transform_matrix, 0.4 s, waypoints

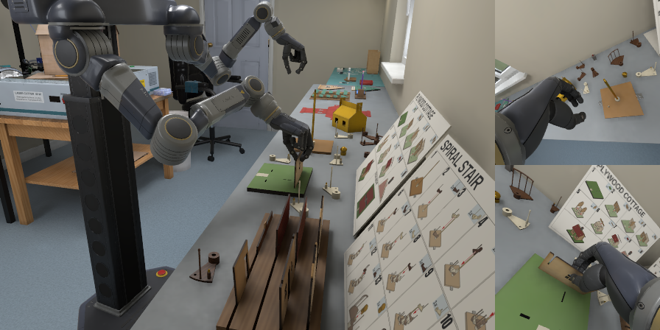R 517 128 82, 16 5 -99, 97 19 17, 2, tips 15 38 124, 23 55 125, 5 55 125, -10 40 59, -21 39 54. L 359 521 281, 2 -1 -100, -87 -49 -1, 18, tips 15 -30 125, 23 -63 125, 6 -63 125, -10 -40 66, -21 -39 60. Base. Camera 817 -878 438, -40 85 -35, 91 42 0
right matrix: -0.196 0.967 0.162 0.517 0.981 0.190 0.048 0.128 0.016 0.168 -0.986 0.082; gripper: 0.002; thumb: 0.015 0.038 0.124; index: 0.023 0.055 0.125; middle: 0.005 0.055 0.125; ring: -0.010 0.040 0.059; little: -0.021 0.039 0.054
left matrix: 0.493 -0.870 0.020 0.359 -0.870 -0.493 -0.009 0.521 0.018 -0.013 -1.000 0.281; gripper: 0.018; thumb: 0.015 -0.030 0.125; index: 0.023 -0.063 0.125; middle: 0.006 -0.063 0.125; ring: -0.010 -0.040 0.066; little: -0.021 -0.039 0.060
base: 0.000 0.000 0.000

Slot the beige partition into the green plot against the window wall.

right matrix: -0.196 0.966 0.169 0.516 0.981 0.192 0.040 0.128 0.006 0.174 -0.985 0.087; gripper: 0.017; thumb: 0.015 0.031 0.125; index: 0.023 0.062 0.125; middle: 0.006 0.063 0.125; ring: -0.010 0.039 0.063; little: -0.021 0.039 0.057
left matrix: 0.493 -0.870 0.021 0.359 -0.870 -0.494 -0.008 0.521 0.017 -0.015 -1.000 0.282
base: 0.000 0.000 0.001
